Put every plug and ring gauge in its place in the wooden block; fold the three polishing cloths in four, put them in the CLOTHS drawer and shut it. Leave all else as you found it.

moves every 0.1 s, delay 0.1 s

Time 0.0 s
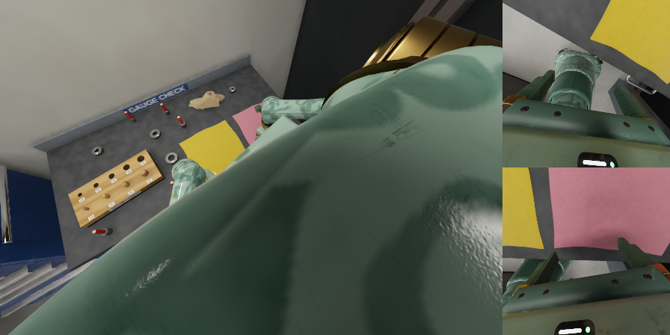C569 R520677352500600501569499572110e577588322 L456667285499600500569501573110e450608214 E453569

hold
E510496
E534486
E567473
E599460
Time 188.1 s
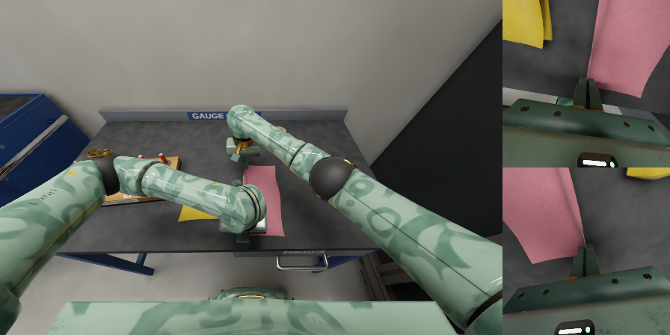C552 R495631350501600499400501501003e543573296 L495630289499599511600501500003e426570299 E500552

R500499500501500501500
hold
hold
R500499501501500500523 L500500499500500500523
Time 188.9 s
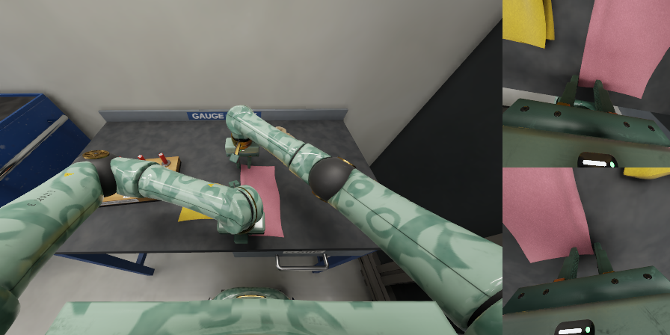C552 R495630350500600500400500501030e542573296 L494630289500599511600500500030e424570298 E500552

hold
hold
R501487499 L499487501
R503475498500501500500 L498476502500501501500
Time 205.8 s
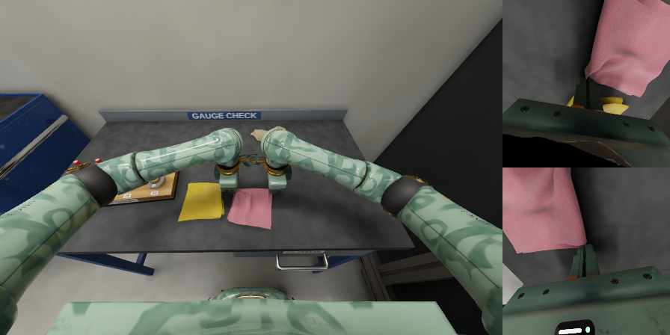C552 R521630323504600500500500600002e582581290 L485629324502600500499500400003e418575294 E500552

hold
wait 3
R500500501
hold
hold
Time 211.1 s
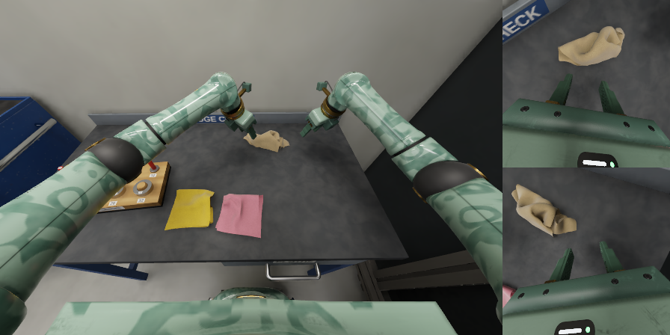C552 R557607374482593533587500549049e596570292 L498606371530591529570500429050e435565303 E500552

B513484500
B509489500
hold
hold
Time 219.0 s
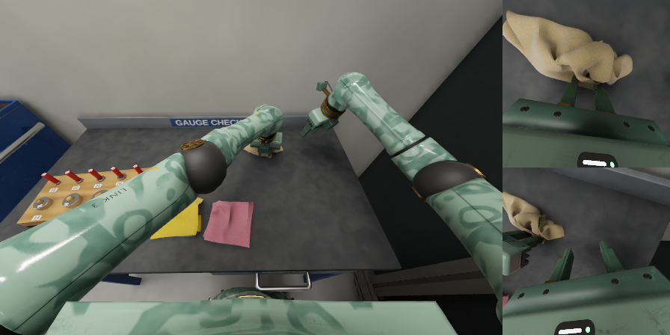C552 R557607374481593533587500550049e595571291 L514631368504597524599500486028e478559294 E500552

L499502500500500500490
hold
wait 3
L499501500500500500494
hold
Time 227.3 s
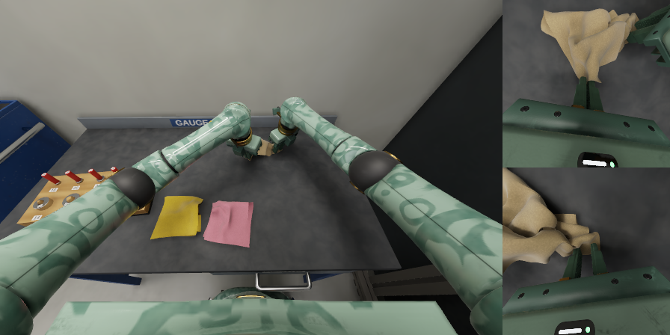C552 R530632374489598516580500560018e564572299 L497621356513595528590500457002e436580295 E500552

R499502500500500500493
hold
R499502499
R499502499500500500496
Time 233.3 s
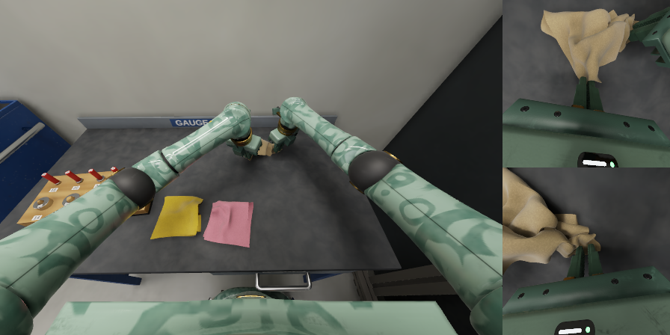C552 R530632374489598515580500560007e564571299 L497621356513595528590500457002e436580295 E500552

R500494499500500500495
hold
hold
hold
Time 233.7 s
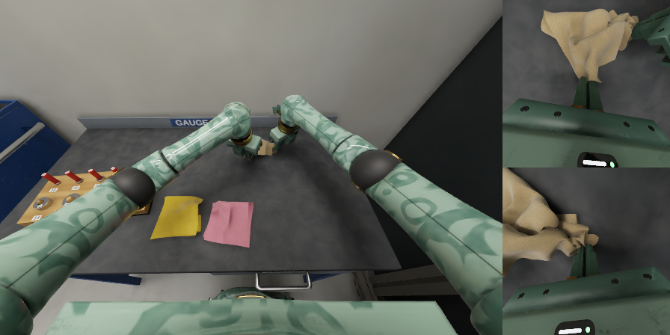C552 R530630374489598515580500560002e565571299 L497621356513595528590500457002e436580295 E500552

hold
hold
R502493497501501501500 L501494499501502500500
R505487495501502501500 L502489498501504500500
R508482493502503502500 L502484497501506499500
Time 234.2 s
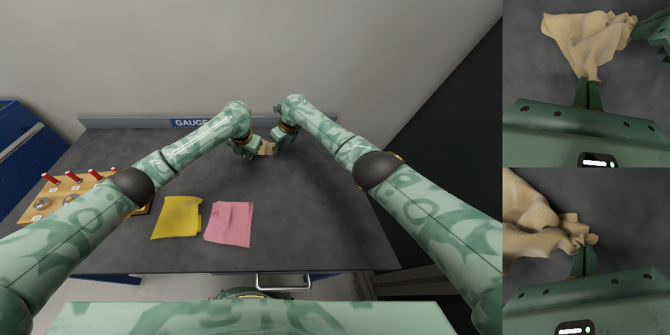C552 R530628373488598517581500559002e567572299 L498619356514595528590500456002e436580295 E500552

R509479491502504502500 L503481497501507499500
R510478490502505502500 L503480497501507499500
R510478490502505502500 L504480496501508499500
R510478490502504502500 L504480496502508499500
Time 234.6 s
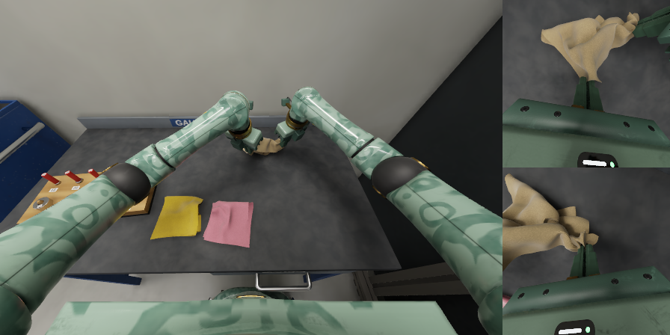C552 R535618369487597522585500553002e579573296 L499610355519594528584500445002e434577297 E500552

R510477490502504502500 L504480496502508498500
R510477490503505502500 L505480495502507497500
R510478490504505502500 L505480495503507497500
R511479489504505502500 L506480495504508497500
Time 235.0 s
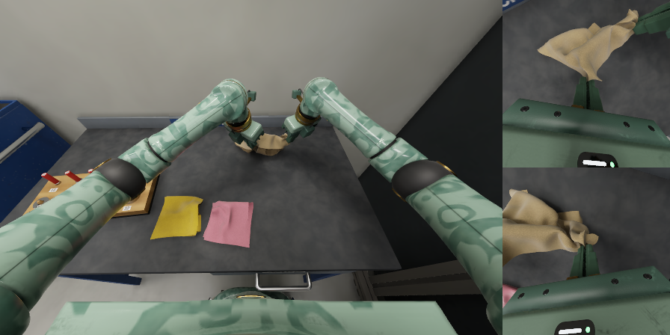C552 R539609365486595527588500547002e586573294 L501602353524592529578499437002e432575297 E500552

R511479489504504502500 L507481494503508496500
R511479489505504502500 L507481494503508496500
R511479489505505502500 L506480494503508497500
R511479488504505502500 L506480494503508497500
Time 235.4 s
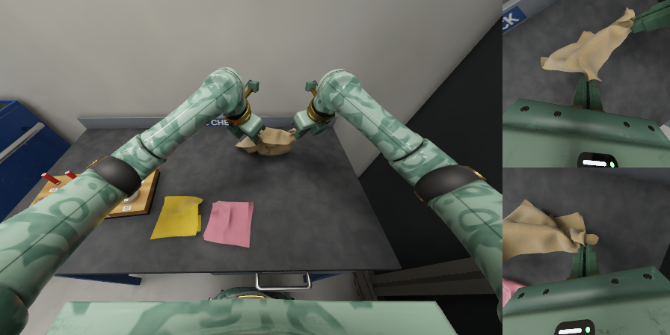C552 R544599360485592536592499540002e598571289 L504593350534589531568499427002e430573298 E500552

R510478489504504502500 L506481494503508496500
R509478489504504503500 L506481495503508496500
R510478490504505503500 L505480496503507497500
R510478490505505502500 L505479496503507497500
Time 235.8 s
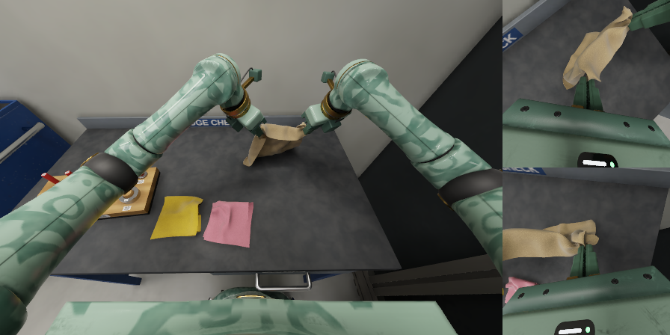C552 R548589355484589544594500534002e605568285 L507584348542586530559500419002e429571299 E500552

R508477490505504502500 L504479496503507496500
R507477491505504502500 L504480496502507496500
R508476492505505501500 L504480497502507496500
R508476492505505501500 L504479497502507496500
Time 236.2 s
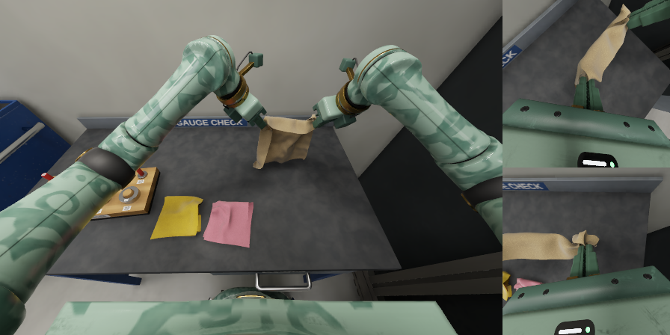C552 R552579351486584552596500527002e611564283 L508575347550582529550500413002e428568300 E500552

R507476492506505501500 L504479497502506496500
R507475492506505501500 L504479497502506496500
R506475492505505501500 L504479497502507496500
R506475493505505502500 L503479498502507496500
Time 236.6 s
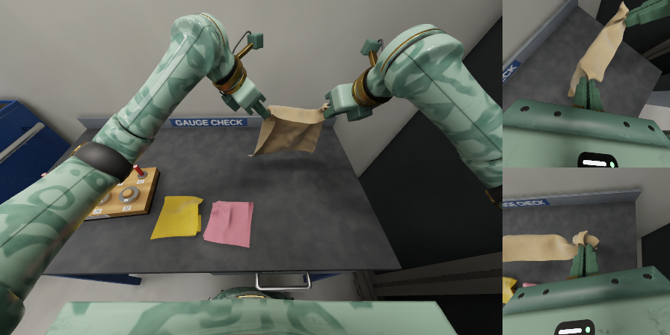C552 R555569348488580559598499520002e614560281 L510567346556578526542500409002e428566301 E500552

R506476493505505501500 L503480499502506496500
R504480494505504501500 L502484499501505497500
R503486497 L501489498501503498500
R502493499501501500500
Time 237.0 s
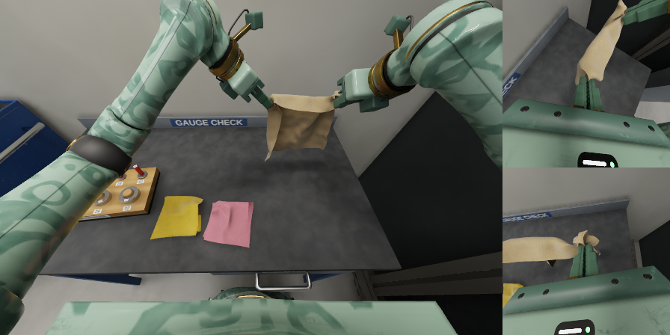C552 R557560345491575566599500514002e617555280 L511560346562575523534500406002e429563302 E500552

L500498500
hold
hold
hold
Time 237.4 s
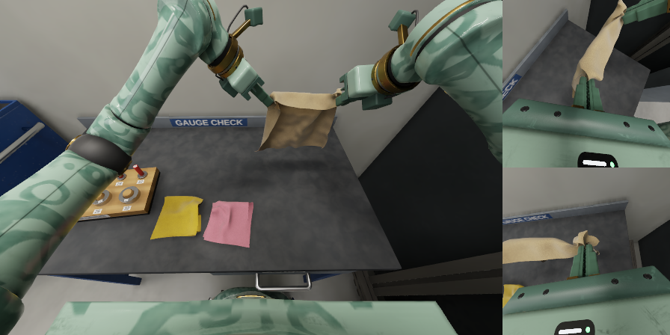C552 R557559345491575566599500513002e617554280 L511559346563574523534500406002e429562302 E500552

hold
hold
hold
hold
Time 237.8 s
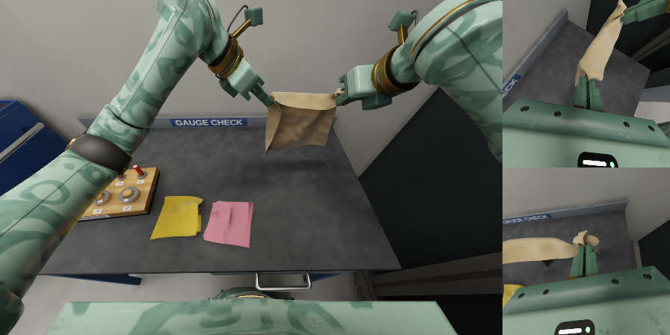C552 R557559345491575566599500513002e617554280 L511559346563574523534500406002e429562302 E500552

hold
hold
hold
hold
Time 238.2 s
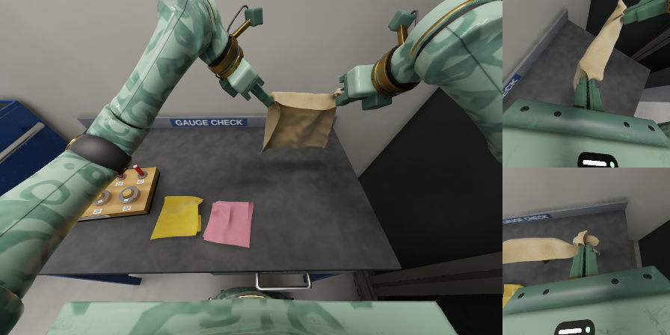C552 R557559345491575566599500513002e617554280 L511559346563574523534500406002e429562302 E500552

hold
hold
hold
hold
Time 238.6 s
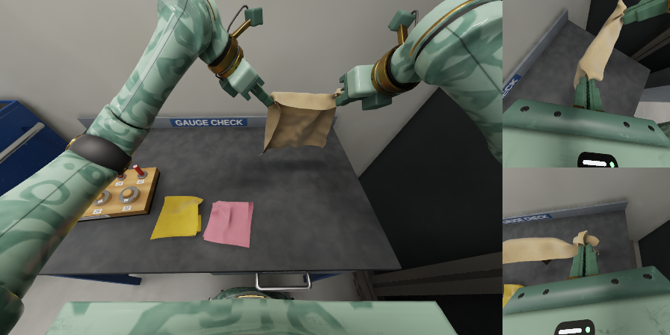C552 R557559345491575566599500513002e617554280 L511559346563574523534500406002e429562302 E500552

hold
hold
hold
hold
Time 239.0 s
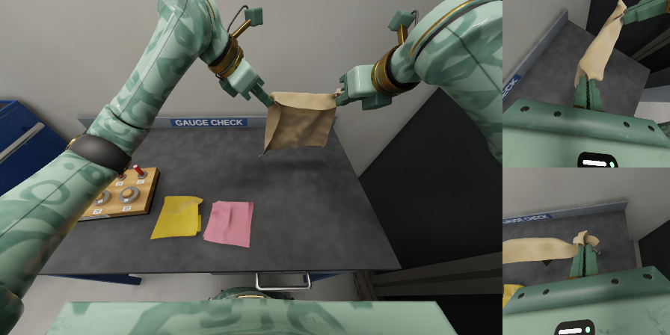C552 R557559345491575566599500513002e617554280 L511559346563574523534500406002e429562302 E500552

hold
hold
hold
hold
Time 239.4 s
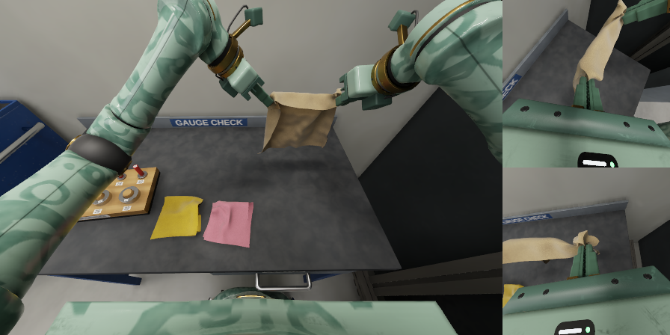C552 R557559345491575566599500513002e617554280 L511559346563574523534500406002e429562302 E500552

hold
hold
hold
hold
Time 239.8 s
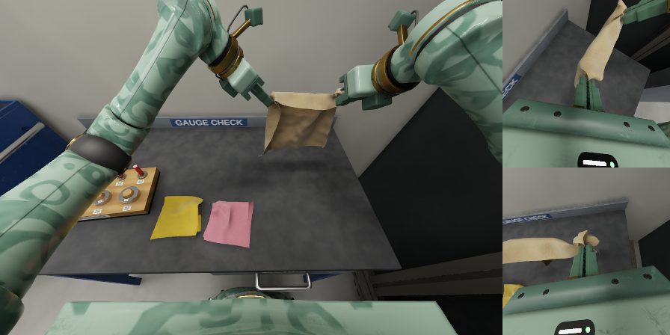C552 R557559345491575566599500513002e617554280 L511559346563574523534500406002e429562302 E500552

hold
hold
hold
hold
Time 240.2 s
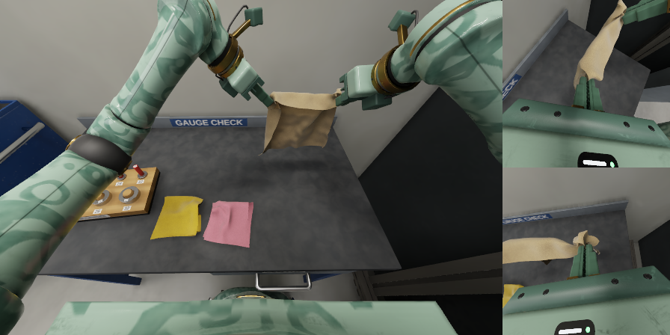C552 R557559345491575566599500513002e617554280 L511559346563574523534500406002e429562302 E500552

hold
hold
L500499499500501500500
R501499501 L500499501500504499500
R502499502501499500500 L499499502500506499500
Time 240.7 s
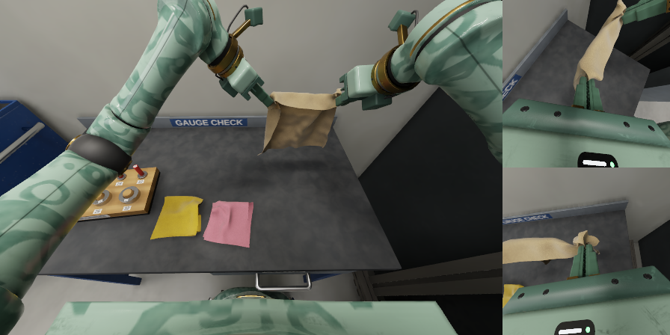C552 R557559346491575566599500513002e617554280 L511559346564574521532500405002e429562302 E500552

R503499504501498500500 L499500504500508499500
R504499505500497500500 L499499505500510499500
R504499505500497500500 L498499505500511499500
R504499505500498500500 L498499505501511499500
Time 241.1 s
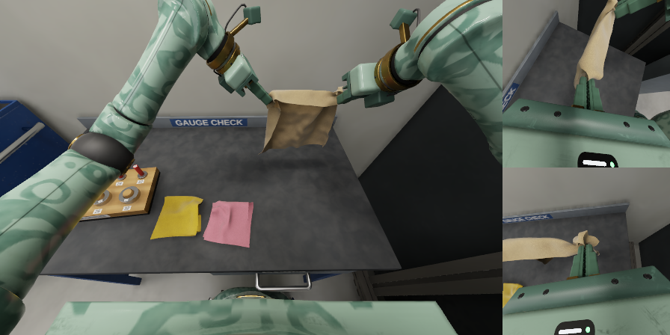C552 R559559348489574566598500517002e618555279 L511559348567573511518499402002e430561303 E500552

R504498505500498500500 L498499505501511498500
R504498505500497500500 L498499505500511499500
R504499505500497500500 L498499505500511499500
R504499505501498500500 L498498505500511499500
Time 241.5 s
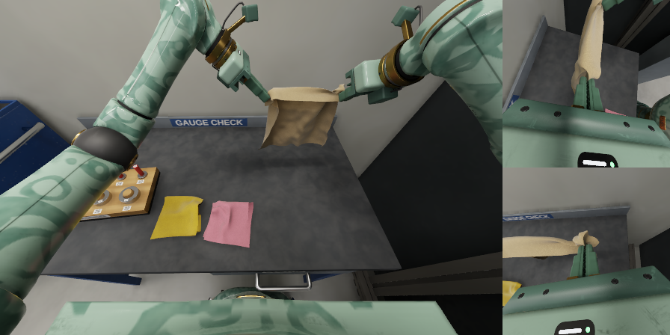C552 R561558350486575565598500521002e618555279 L510558350570572500500500400002e433559304 E500552

R504499504501498500500 L498498505500511499500
R504499504500498500500 L498499504501511499500
R503499504500498500500 L498499503501508499500
R502499503e498504501 L498499502500505499500
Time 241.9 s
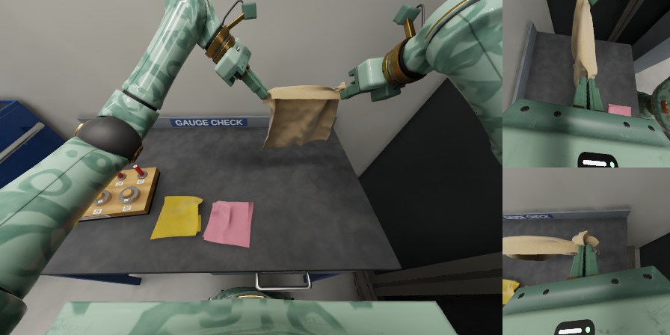C552 R562558352484574565597500525002e618556278 L509558353570571489485500401002e437555305 E500552

R502499501500500500500
R501499499500500500500 L499499500
hold
hold
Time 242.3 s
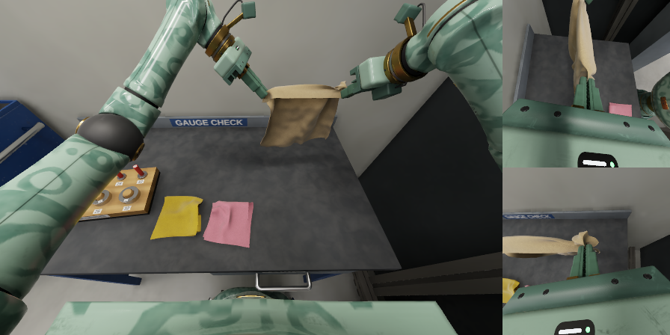C552 R562558353483574565597500526002e618557278 L509558353570570488482500402002e438554305 E500552

hold
hold
hold
hold
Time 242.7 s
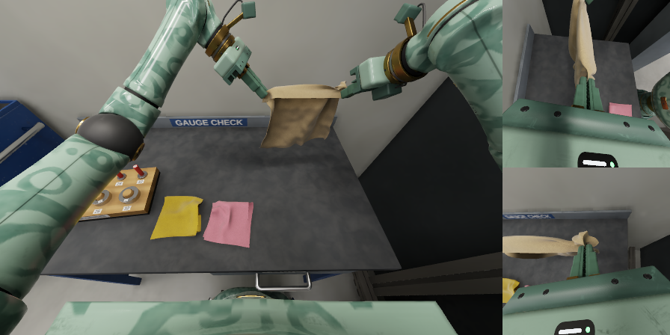C552 R562558353483574565597500526002e618557278 L509558353570570488482500402002e438554305 E500552

hold
hold
hold
hold
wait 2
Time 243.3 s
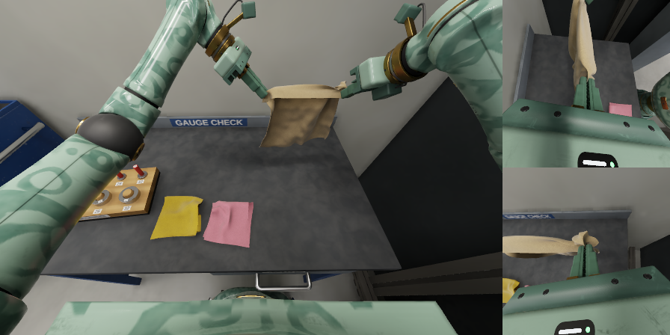C552 R562558353483574565597500526002e618557278 L509558353570570488482500402002e438554305 E500552

hold
hold
hold
R501500507499500500500 L499501507500499502500
R501501514498500499500 L500502516500498504500
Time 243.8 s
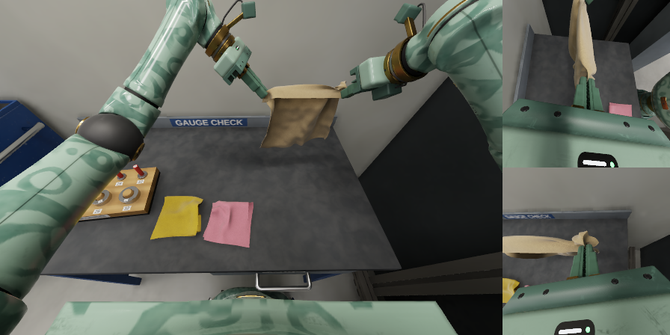C552 R562558354483575564597500526002e617557279 L509558354570571488483500401002e439553306 E500552

R502503518498501499500 L501503521501496506500
R503504520497501499500 L502505521502495507500
R504505517497500499500 L504507517502495508500
R505508513497500499500 L505509513502495508500
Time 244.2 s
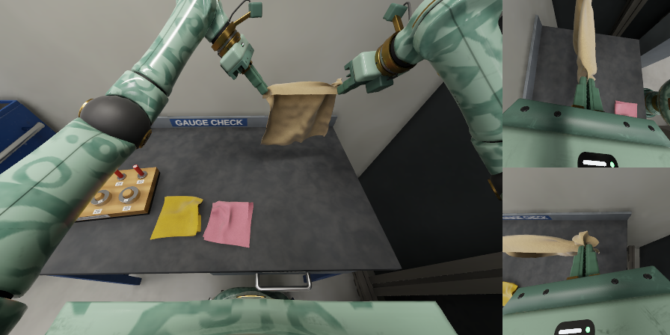C552 R563560361484578561597500526002e614557283 L510560362564576491487500401002e445546306 E500552

R506513509495501498500 L506514509502497510500
R506516505494501498500 L505518504502499512500
R505517498493500498500 L503517496502499511500
R502516490493500498500 L501515487501499510500
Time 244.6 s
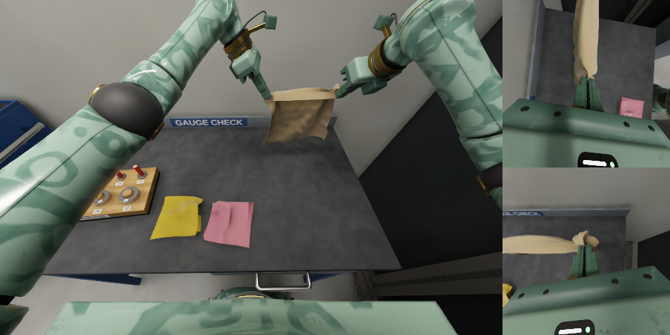C552 R566567364486583553597500525002e611557285 L513568364550586496491500400002e453542305 E500552

R500514484493500498500 L499514482501500509500
R500513480493500498500 L499512480501501508500
R500513479494500498500 L500513480500501508500
R500513481494500498500 L500513481499500507500
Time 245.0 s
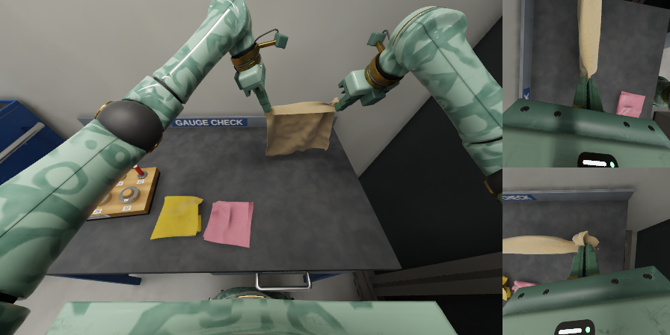C552 R566573356489588545597500525002e614557283 L513574356539592497491501400002e449549305 E500552

R500513482494500499500 L500513482500500507500
R500514482494500499500 L499513482500500507500
R500513482494500498500 L499512482500500507500e498510498
R500513482494500498500e503504496 L500512482500501507500
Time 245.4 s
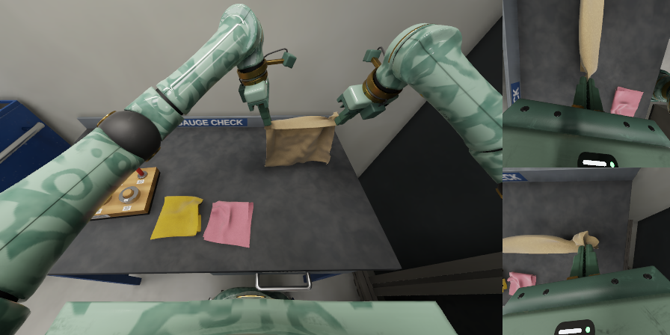C552 R566579350490592538597500525002e616558280 L512579350530595498492500400002e447553305 E500552

R500514482495500499500 L500513483500501506500
R500514483495500499500 L500514484500500505500
R500513483495500499500 L500513483500500504500
R499513483496500499500 L499513483500500504500
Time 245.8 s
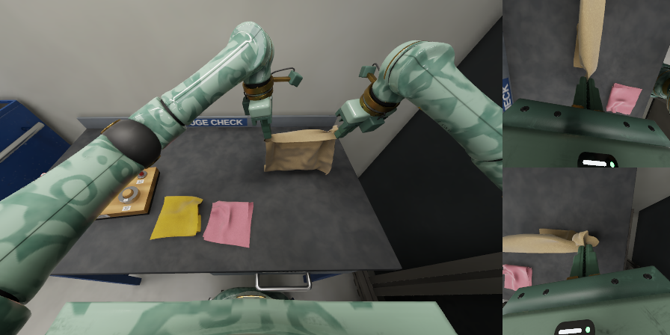C552 R566585342492595531597500525002e618559278 L513585342522598498491500400002e446556304 E500552

R500514483496500499500 L499514483500500504500
R500515483495500499500 L500514484500500505500
R500514484495500499500 L500513484500500505500
R500514484496500499500 L500513484500501504500
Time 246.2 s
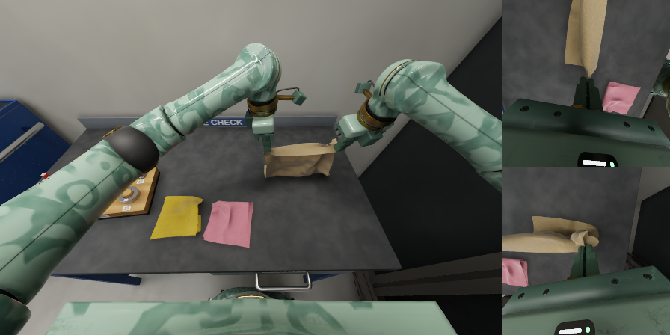C552 R566592334494597524597500525002e620560274 L512592334514599499491500400002e444560304 E500552

R500511487497500499500 L499511488500501503500
R500507491498500499500 L499508492500500502500
R500503496 L500503496
R500501498499500500500
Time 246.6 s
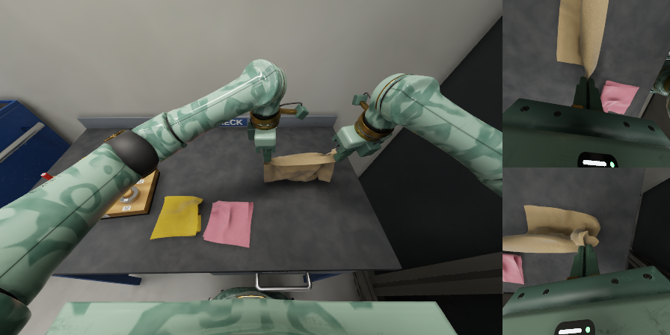C552 R566596330495598521597500525002e621561273 L512596331511599499491500400002e443562303 E500552

L500499499
R500499500
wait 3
R500500499 L500500499
R500503495499500500500 L500504495500500501500
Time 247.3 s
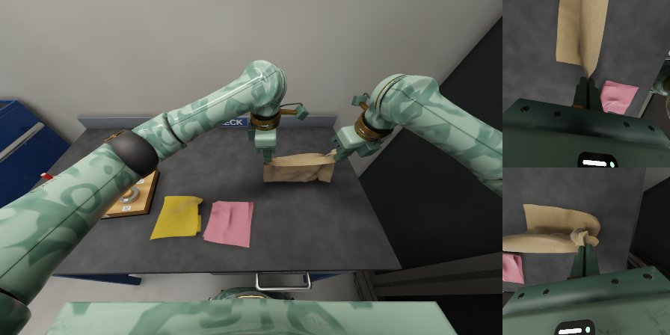C552 R566596330495598520597500525002e621561273 L512596330511599499491500400002e443562303 E500552

R500507491498501499500 L499508491500499501500
R500512487497502499500 L500511487500498501500
R499514484496502499500 L500513485500498502500
R500515483495502499500 L500514483500498503500
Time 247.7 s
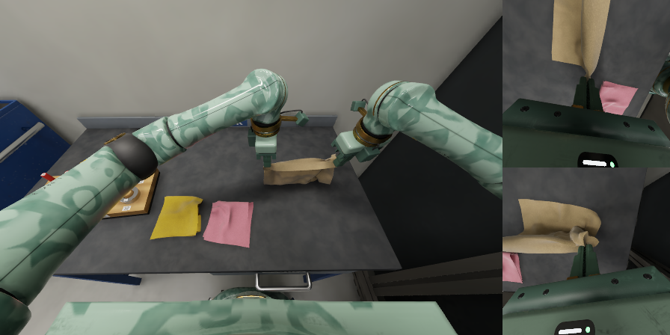C552 R566600326496598517597500523002e622562271 L512600326509600499493500400002e442564302 E500552

R500514484495502499500 L500514483500498502500e499511496
R500514484496502499500 L500515484500499502500
R500515483496501499500 L499515484500499502500
R500515484497500499500 L500514484
